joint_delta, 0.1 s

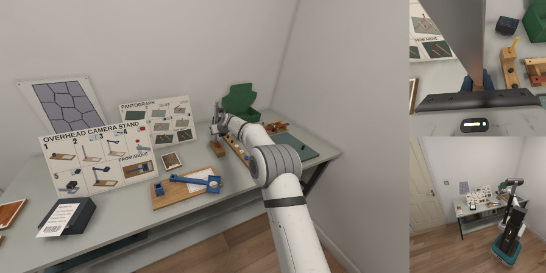R joints -49 54 56 23 28 -32, 597 671 116, 32 64 -70, 90 -44 0, 20. Torso joints 367. Base. Head 42 36. Camera -11 209 635, 60 54 -59, 67 -74 0

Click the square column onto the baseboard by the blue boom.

R500489484482524520481 B500500500 E499500
